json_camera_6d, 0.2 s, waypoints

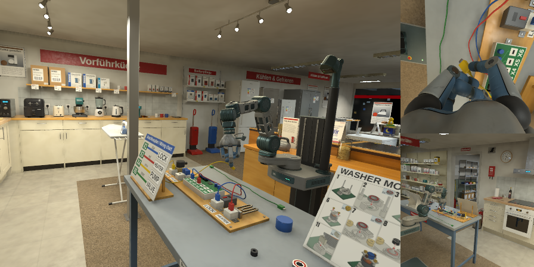R 163 162 1196, 5 100 -5, -99 5 10, 0, tips 0 21 129, 17 0 155, 0 -19 96, -17 0 155. Base. Camera 467, 5 -99 -15
{"arm": {"position": [0.163, 0.162, 1.196], "rotation": [-0.099, -0.040, -0.994, -0.994, 0.053, 0.097], "gripper": 0.000, "thumb": [0.000, 0.021, 0.129], "index": [0.017, 0.000, 0.155], "middle": [0.000, -0.019, 0.096], "ring": [-0.017, 0.000, 0.155]}, "base": [0.000, 0.000, 0.000]}

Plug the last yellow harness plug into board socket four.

{"arm": {"position": [0.135, 0.139, 1.172], "rotation": [0.067, -0.035, -0.997, -0.983, -0.175, -0.060], "gripper": 0.000, "thumb": [0.000, 0.029, 0.121], "index": [-0.002, 0.000, 0.144], "middle": [0.000, -0.024, 0.099], "ring": [0.002, 0.000, 0.144]}, "base": [0.000, 0.000, 0.000]}
